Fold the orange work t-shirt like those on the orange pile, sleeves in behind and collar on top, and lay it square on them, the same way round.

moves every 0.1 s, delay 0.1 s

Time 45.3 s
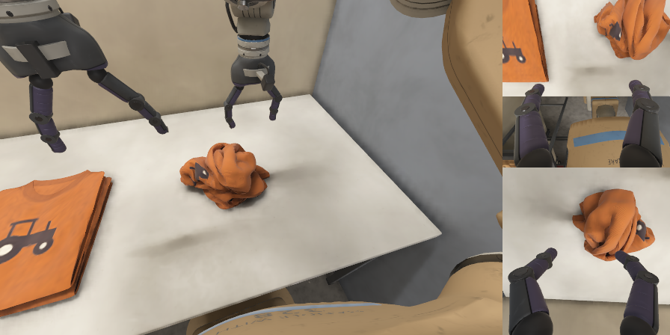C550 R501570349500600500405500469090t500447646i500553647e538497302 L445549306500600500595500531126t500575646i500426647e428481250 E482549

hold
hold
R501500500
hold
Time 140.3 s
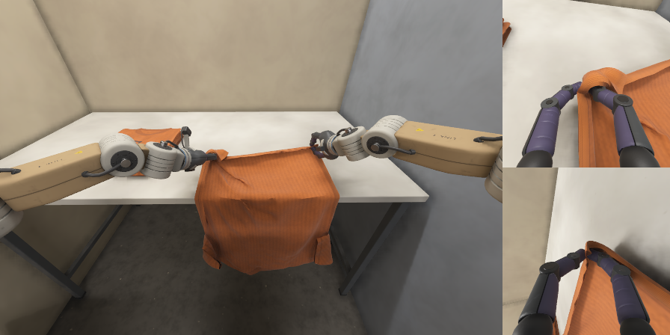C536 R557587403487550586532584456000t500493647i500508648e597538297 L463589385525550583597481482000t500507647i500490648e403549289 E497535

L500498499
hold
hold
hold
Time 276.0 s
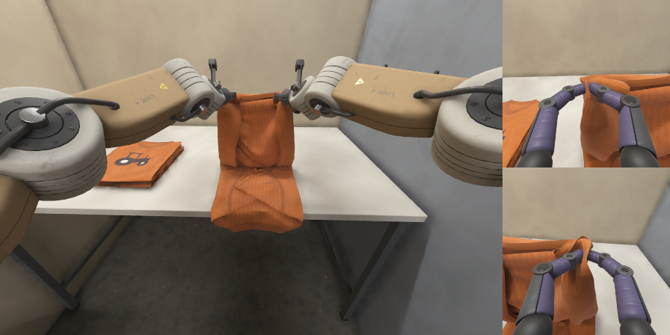C532 R530533410499517599600500502000t500490644i500506643e561518292 L474532411498516599600501501000t500511643i500495642e448522292 E500531

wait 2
B503500500
B510500500
B519500500
B527500500
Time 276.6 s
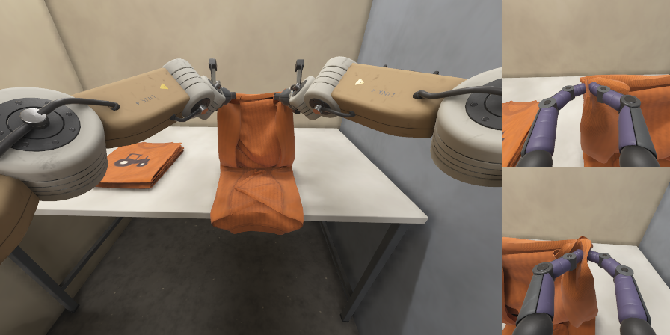C532 R530532410498517599600500502000t500490644i500506643e561518292 L474532411499516599600501501000t500511643i500495642e448523291 E500531

B530500500
B529500500
B525500500
B516500500
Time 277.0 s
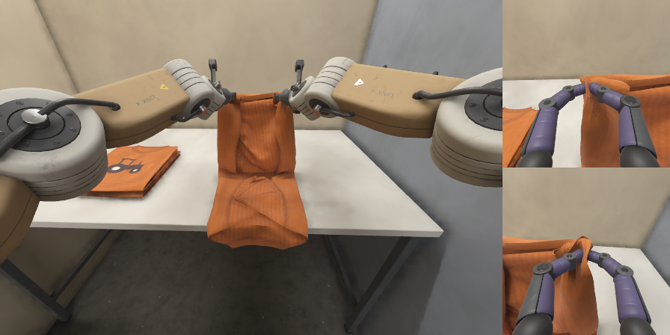C532 R530533410499517599600500502000t500490644i500506643e560518290 L474533411498516599600501501000t500511643i500495642e448523290 E500531

B507500500
hold
hold
hold
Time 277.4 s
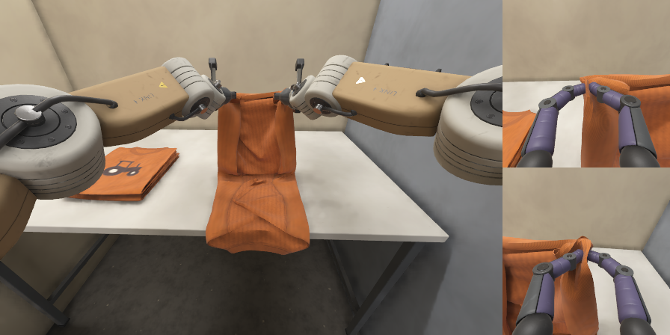C532 R530532409499517599600500502000t500490644i500506643e561517292 L474532410498516599600501501000t500511643i500495642e448522291 E500531

hold
hold
hold
hold
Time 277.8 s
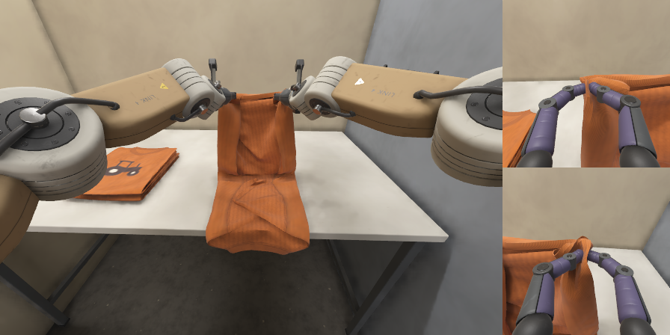C532 R530533410498517599600500502000t500490644i500506643e561518292 L474532411498516599600501501000t500511643i500495642e448522291 E500531

hold
hold
hold
hold
hold
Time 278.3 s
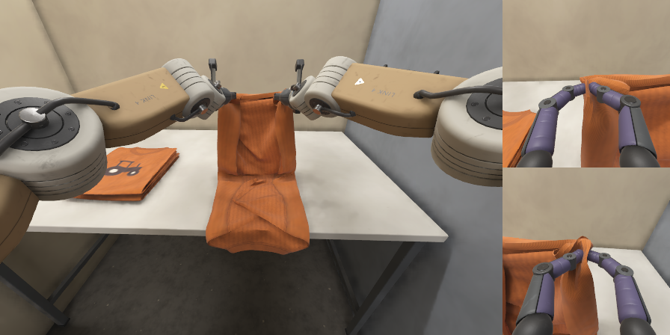C532 R530533410499517599600500502000t500490644i500506643e561518292 L474532411498516599600501501000t500511643i500495642e448522292 E500531

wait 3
R500502497 L499502496
R500505495499500500500 L499505494499500500500
R500508493498500500500 L498508493498500500500
R501509492498500500500 L498510491498500499500
R500511490 L499512489498500499500
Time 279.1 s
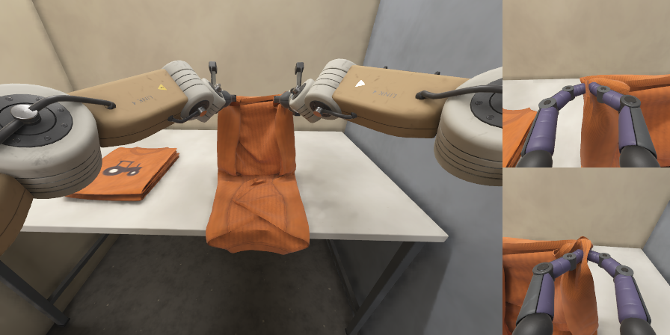C532 R530535409498518598600500502000t500490644i500506643e562517292 L474535410498518598600501501000t500511643i500495642e446522292 E500531

R500513487499500500500 L499512487
R501512484500500500500 L499512483
R501511481501500500500 L499511480501500500500
R500509478502500500500 L499509478503500500500
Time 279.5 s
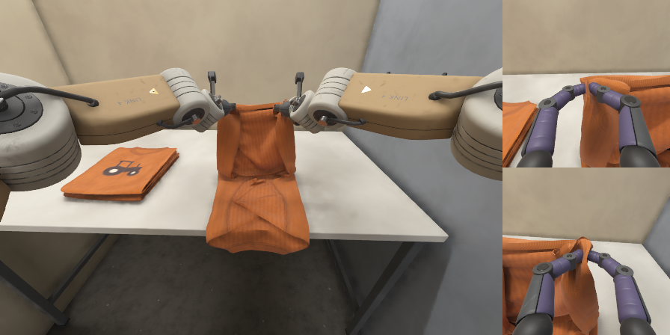C532 R530541404498519598600500502000t500490644i500506643e567516292 L474541405499519598600500501000t500511643i500495642e439519292 E500531

R500508477503500500500 L499508477504500500500
R501508477504500500500 L500508477504500500500
R501509477505500500500 L500508478504500500500
R501509479505500500500 L500509479504500500500
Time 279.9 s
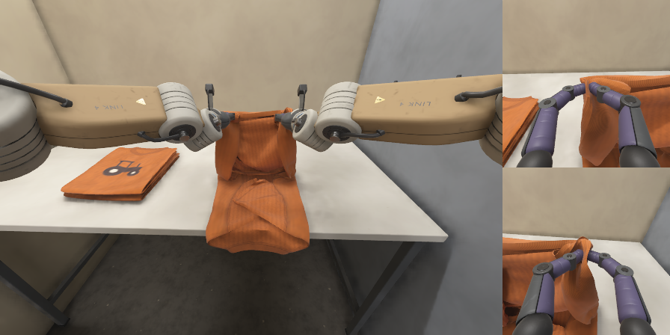C532 R530545395498515599600500502000t500490644i500506643e573513291 L474545396499514599600500501000t500511643i500495642e432516291 E500531

R500509480505500500500 L500510479505499500500
R500510481505501500500 L500510481505499500500
R500511482505501500500 L500510482505500500500
R500511483505500500500 L500511483505500500500
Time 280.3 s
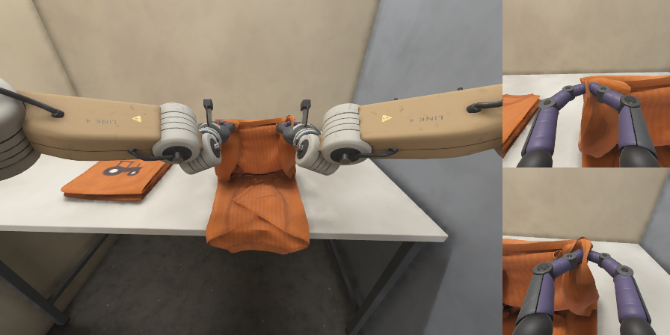C532 R531549387498507600600500502000t500490644i500506643e576514291 L474549388499507600600500501000t500511643i500495642e430517292 E500531

R500511483505500500500 L500512483505500501500
R500512483505500500500 L500512482505499500500
R500513482505500500500 L500513482505499500500
R500513482506501500500 L500513482506500500500
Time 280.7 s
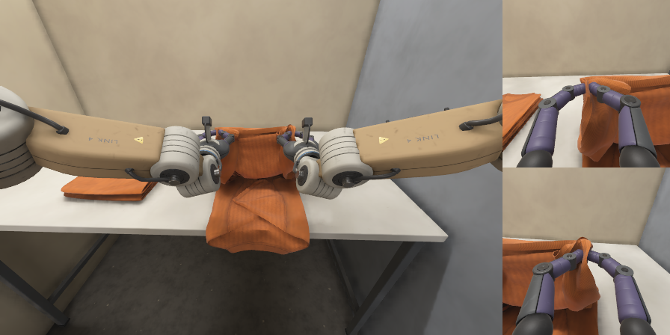C532 R531554380498500600600500502000t500490644i500506643e577517293 L474554381499500600600500501000t500511643i500495642e428521293 E500531

R500514482506501500500 L500514482506500500500
R500515481506500500500 L500516481506499500500
R500516481506500500500 L500516481506499500500
R500516481506500500500 L500515482506500500500
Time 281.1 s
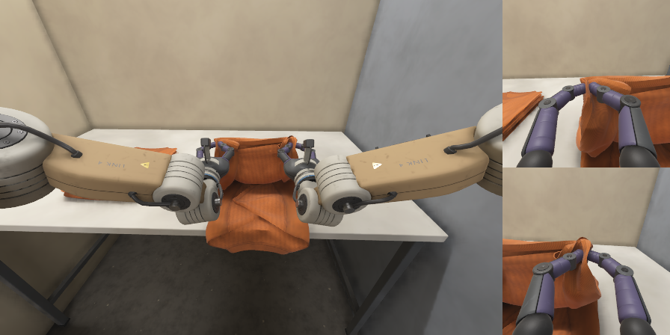C532 R531560373498492600600500502000t500490644i500506643e578525295 L474561374498492600600500502000t500511643i500495642e427529296 E500531

R499515482506500500500 L500515482506500500500
R499513484506500500500 L500513484506500500500
R499512486505500500500 L500512486505500500500
R500508489504500500500 L501508489504500500500
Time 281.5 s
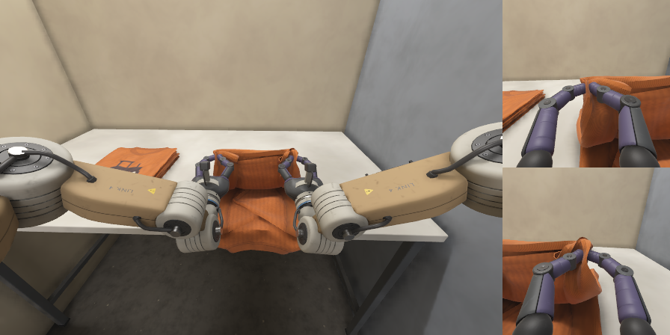C532 R531567366498483599600500502000t500490644i500506643e577533297 L474567367498483599600500502000t500511643i500495642e427538297 E500531

R500506492 L500506491503500500500
R500502495502501500500 L500502494
L500500497
hold
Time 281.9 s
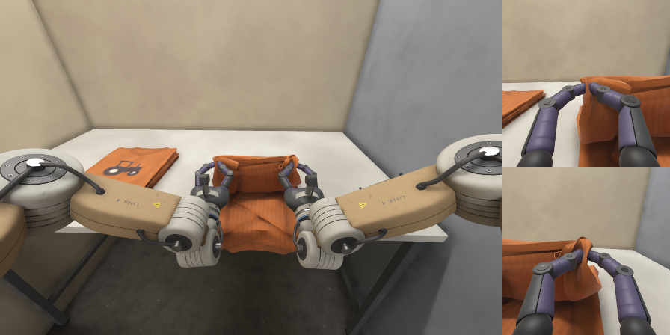C532 R531570363498479598600500502000t500490644i500506643e576537298 L474570364499479598600500501000t500511643i500495642e428542298 E500531

hold
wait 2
R499498500
hold
hold
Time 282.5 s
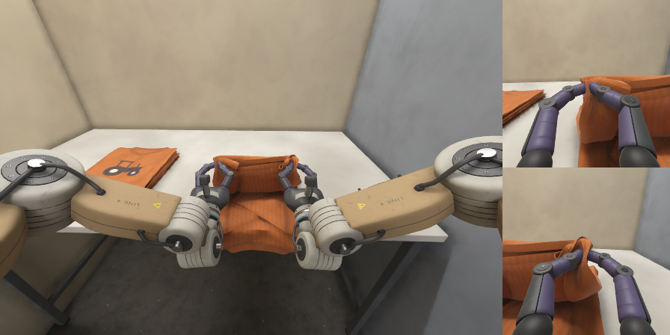C532 R531570363499479598600500501000t500490644i500506643e576537298 L474571364499479598600500501000t500511643i500495642e428542298 E500531

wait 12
R500499499 L500498499
R500499501 L500498500 B499500500
R500498503 L500499503 B497500500
R500498504 L500498505 B494500500
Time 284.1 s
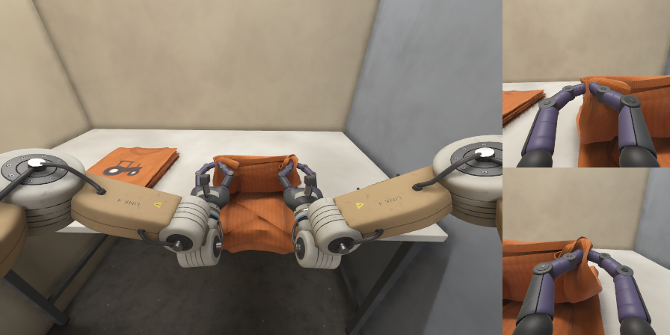C532 R531570364499479598600500501000t500490644i500506643e575537298 L474571364499479598600500501000t500511643i500495642e428542298 E500531

R500498506 L500498506 B491500500
R500498508 L500498507 B489500500
R500498511 L499498510 B488500500
R500499512 L500499512 B487500500
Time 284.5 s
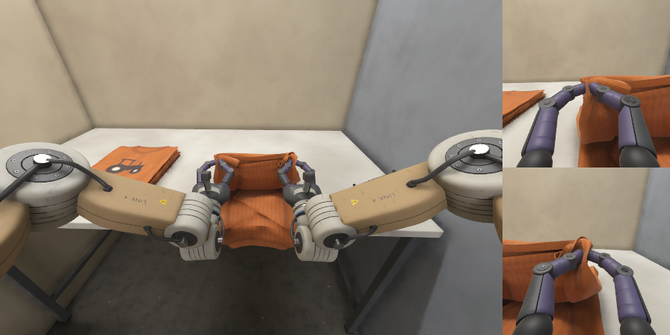C532 R531570368499479598600500501000t500490644i500506643e573535299 L474571368499479598600500501000t500511643i500495642e431539298 E500531

R500499513 L500498514 B485500500
R499498514 L500498514 B484500500
R499497513 L500498512 B484500500
R500498513 L500499513 B485500501
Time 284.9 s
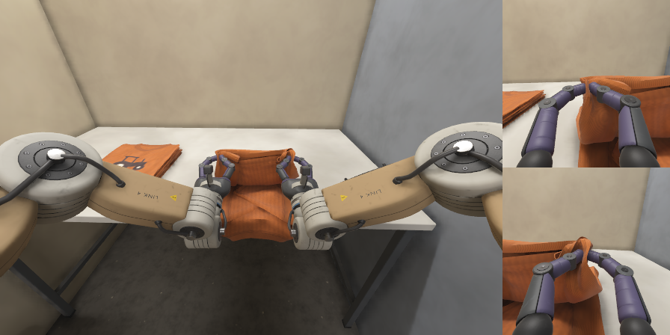C532 R531570374499479598600500501000t500490644i500506643e568532298 L474570374499479598600500501000t500511643i500495642e436536298 E500531

R500499513 L500498513 B485500501
R500498512 L500498512 B486500500
R500498510 L499499509 B488500500
R500498508 L500498508 B490500500
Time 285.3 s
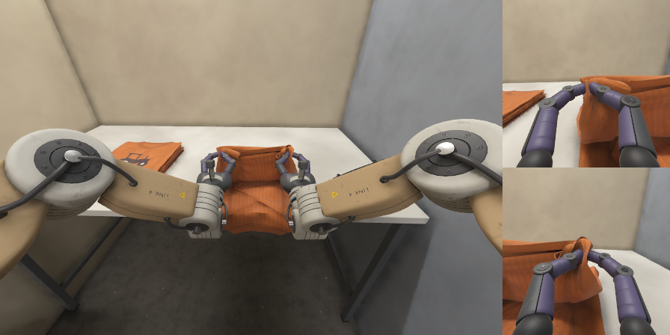C532 R531570380499479598600500501000t500490644i500506643e562531298 L474571380499479598600500501000t500511643i500495642e442534297 E500531

R500499506 L499498507 B492500500
R500499504 L500499504 B494500500
R500498502 L500499501 B496500500
hold
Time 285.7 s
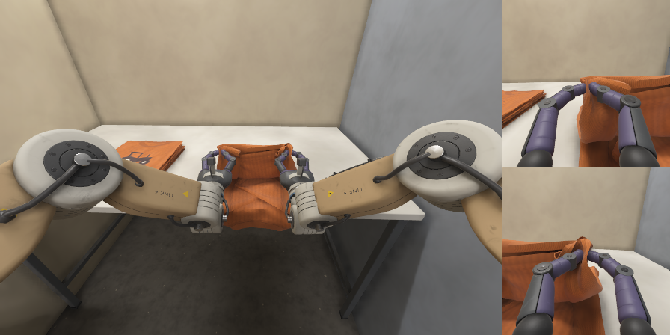C532 R531570383499479598600500501000t500490644i500506643e560531297 L474570383499479598600500501000t500511643i500495642e444534296 E500531

hold
hold
hold
hold
hold
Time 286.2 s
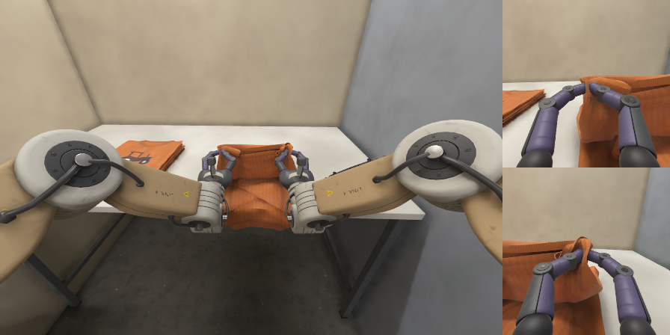C532 R530570383499479598600500501000t500490644i500506643e560531296 L474571383499479598600500501000t500511643i500495642e444534295 E500531

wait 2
R500500497501500500500 L500500497501500500500
R500502495 L500502495
R500504492502500500500 L500505493502500500500
R500506490503500500500 L500506491503500500500
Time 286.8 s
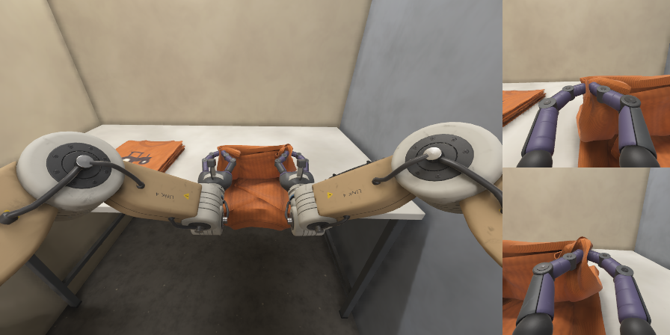C532 R530571382498478598600500502000t500490644i500506643e560532297 L474572382499478598600500501000t500511643i500495642e444535296 E500531

R500508489503500500500 L500508489503500500500
R501509488504500500500 L500509488503500500500
R501510487504500500500 L500510487504499500500
R500511487504500500500 L500510487504499500500
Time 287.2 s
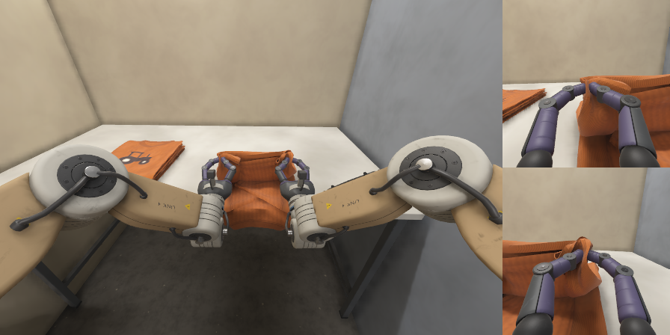C532 R531575378498473596600500502000t500490644i500506643e561536297 L475576378499474597600500501000t500511643i500495642e444539296 E500531

R500511486504500500500 L500510487504500500500
R500510486504500500500 L500510487504500500500
R500510486504500500500 L500511487504500500500
R500511487504500500500 L500511487504500501500
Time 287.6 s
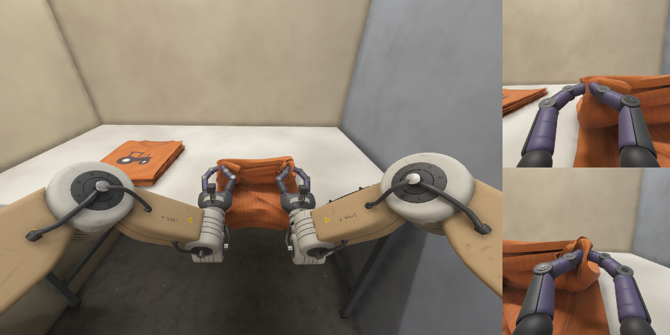C532 R531580372498468595600500502000t500490644i500506643e561543298 L475580373498469595600499502000t500511643i500495642e443546297 E500531

R500511487503500500500 L500511487504500501500
R500512486503500500500 L500511486504500500500
R500512485503500500500 L500511485
R500512485503500500500 L500512486503500500500
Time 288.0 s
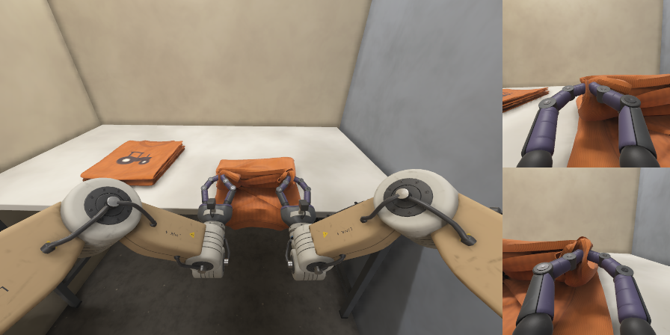C532 R531586367498464593600500502000t500490644i500506643e561549298 L475586368499464593600500501000t500511643i500495642e444552296 E500531

R500512486503500500500 L500512486503500500500
R500512487503500500500 L500512486503500500500
R500510488503500500500 L499510487503500500500
R500508489 L499509489
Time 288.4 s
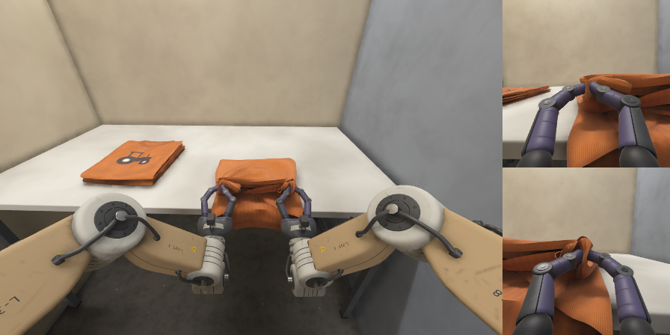C532 R531591362498460592600500502000t500490644i500506643e560556297 L475592362499460592600500501000t500511643i500495642e444559295 E500531

R500506491502500500500 L500506492501500500500
R500505493 L500504494
L500502496501499500500
hold
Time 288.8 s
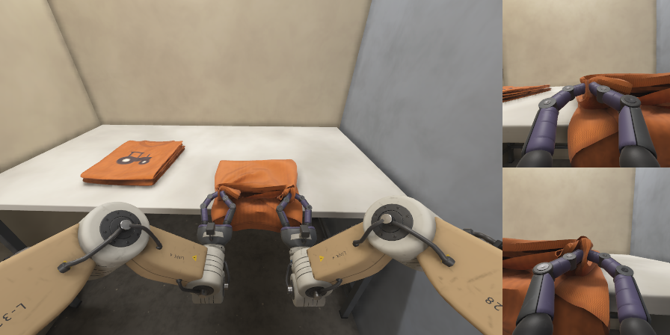C532 R531594359498458591600500502000t500490644i500506643e560560297 L475595360499459591600500501000t500511643i500495642e445562295 E500531

hold
hold
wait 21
B497500500
B487500500
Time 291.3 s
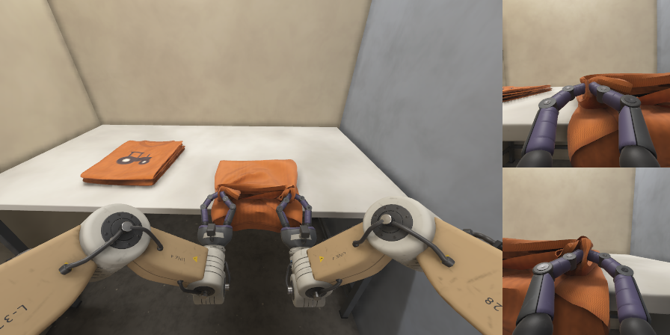C532 R531595359498458591600500502000t500490644i500506643e560560297 L475595359498458591600500502000t500511643i500495642e445563294 E500531

B477500500
B476500500
B486500500
hold
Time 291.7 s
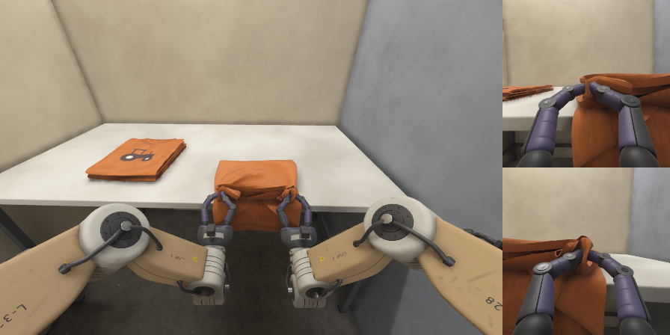C532 R531594358498458591600500502000t500490644i500506643e560560297 L475594359498458591600500502000t500511643i500495642e445563295 E500531

hold
hold
hold
hold
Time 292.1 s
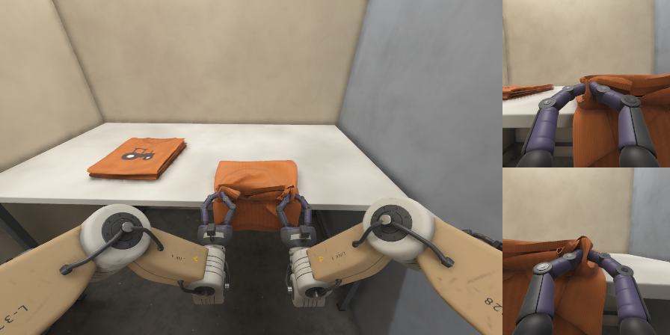C532 R531595359498459591600500502000t500490644i500506643e559560296 L475595360498458591600500502000t500511643i500495642e445563294 E500531

hold
hold
hold
hold
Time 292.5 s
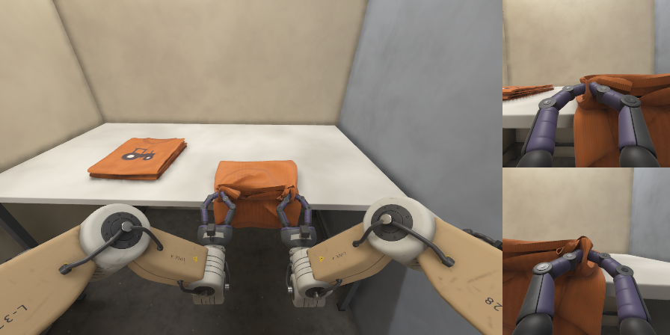C532 R531595359498458591600500502000t500490644i500506643e560560297 L475595360498458591600500502000t500511643i500495642e445563294 E500531

hold
hold
hold
hold
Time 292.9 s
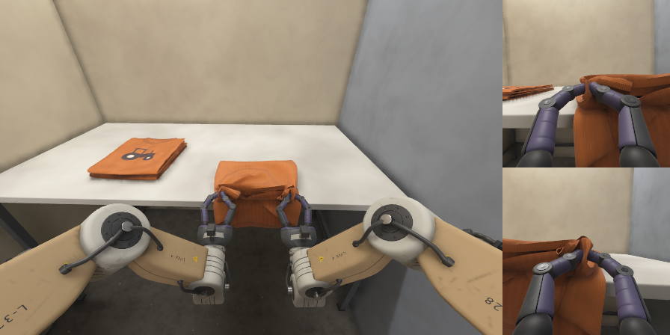C532 R531595359498458591600500502000t500490644i500506643e560560297 L475595359498458591600500502000t500511643i500495642e445563294 E500531

hold
hold
hold
hold
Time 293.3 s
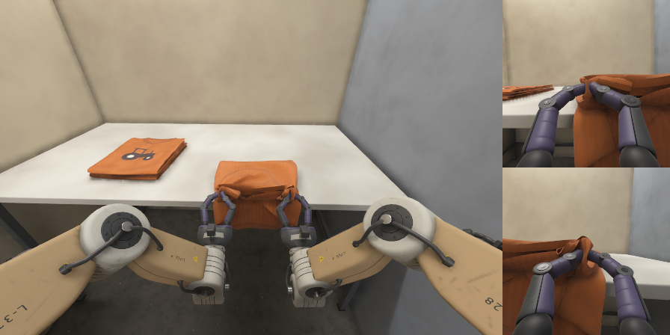C532 R531595359498458591600500502000t500490644i500506643e560560297 L475595359498458591600500502000t500511643i500495642e445563294 E500531

hold
hold
hold
hold
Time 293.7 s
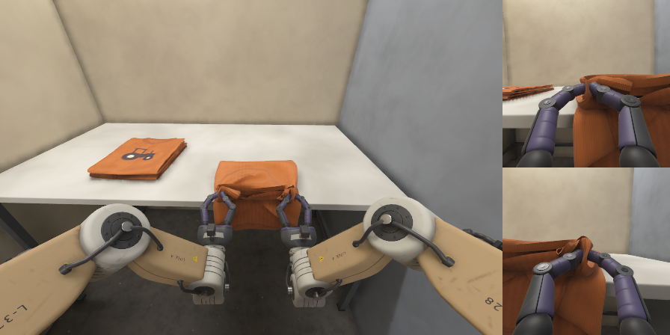C532 R531595359498458591600500502000t500490644i500506643e560560297 L475595359498458591600500502000t500511643i500495642e445563294 E500531

hold
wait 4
R500499498 L500499498
R500501496 L500500497
R501502495499500500500 L499502496499500500500
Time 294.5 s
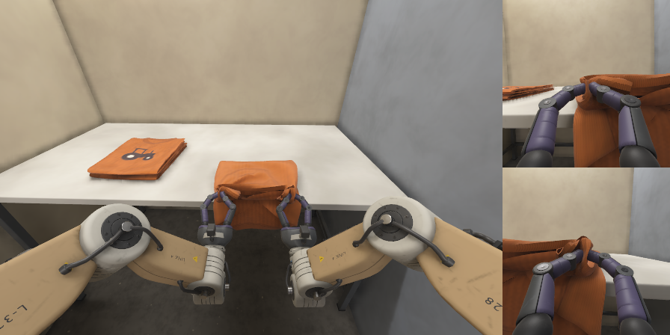C532 R531595359498458591600500502000t500490644i500506643e560560297 L475595359498458591600500502000t500511643i500495642e445563294 E500531

R501503495 L499503495
R501504494499500500500 L499504494499500500500
R501505493499500500500 L499505494499500500500
R501505493498500500500 L499506494498500500500
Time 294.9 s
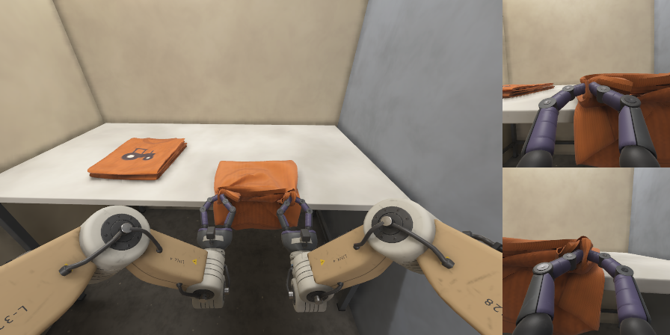C532 R531597357498460591600500502000t500490644i500506643e560561297 L475596358498459591600500502000t500511643i500495642e445564294 E500531

R501505494 L499506494
R500505495499500500500 L499505495498500500500
R500504496499500500500 L499504496
R500503497 L499503497
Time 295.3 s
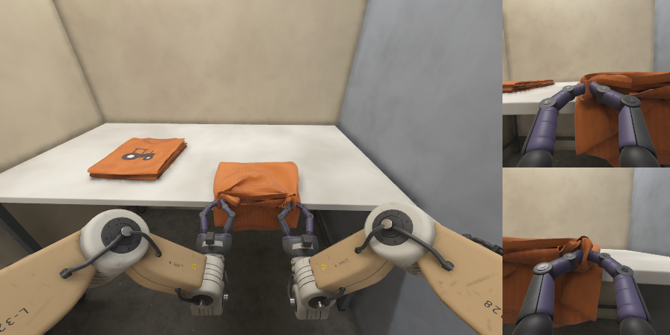C532 R532599355498462592600500502000t500490644i500506643e561563296 L475599356498462592600500502000t500511643i500495642e444566294 E500531

R501502497499500500500 L500502497499500500500
hold
R500499499
hold
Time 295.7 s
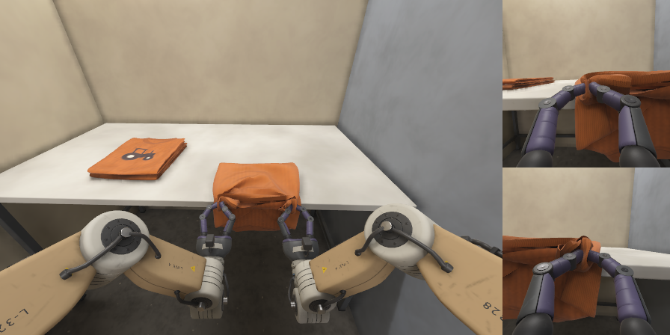C532 R532601354498463593600500502000t500490644i500506643e561564296 L475601355498463593600500502000t500511643i500495642e444566294 E500531

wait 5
Rt500522487i500470479 Lt500479488i500527483
Rt500502497i500494495 Lt500498498i500503498
Rt500485502i500518503 Lt500515502i500481504
Rt500481502i500524503 Lt500519503i500475505
Rt500480503i500525504 Lt500519503i500473505
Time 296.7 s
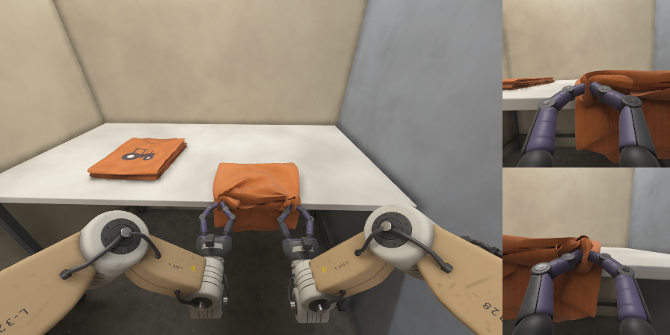C532 R532601354498463593600500502005t500486643i500508643e561564296 L475601355498463593600500502005t500514643i500493642e444566294 E500531

Rt500491501i500512502 Lt500508501i500487502
Rt500498500 Lt500501500i500496500
Ri500499500 Li500501500
Rt500501500
Rt500501500
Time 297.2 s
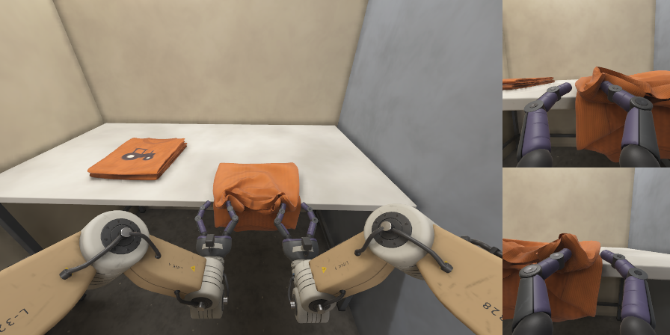C532 R532601354498463593600500502042t500470646i500529647e561564296 L474601355498463593600500502043t500530646i500471647e444566294 E500531

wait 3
R501498498499500500500 L498499498499500500500
R503498498498500500500 L497499498498500500500
R505498499497500500500 L495498498497500500500
R506498498495500500500 L494498498496500500500
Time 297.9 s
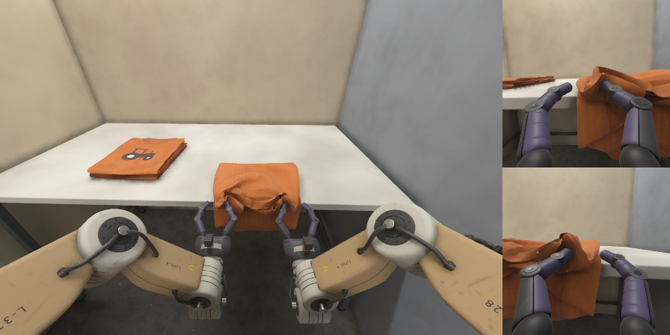C532 R533601354498465594600500502042t500470646i500529647e562563296 L474601355498465594600500502042t500530646i500471647e443566294 E500531

R508498498494501500500 L492497498495500500500
R508498498494501500500 L492497498494500500500
R508498497494500500500 L491498497494500500500
R508498496494500500500 L491499496494500500500
